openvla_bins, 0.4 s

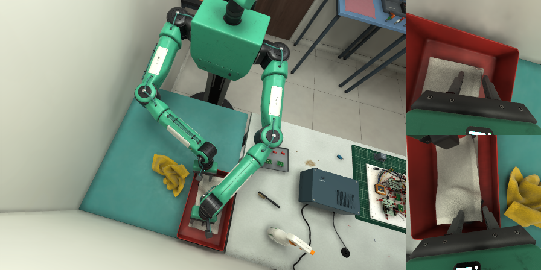R 8 221 927, -3 70 71, -99 -12 7, 45. L -25 417 871, -29 66 69, -95 -29 -13, 45. Base. Camera 1020, 10 -36 -93

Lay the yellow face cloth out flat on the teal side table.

125 114 85 125 126 124 105 136 102 76 133 121 116 98 128 128 128
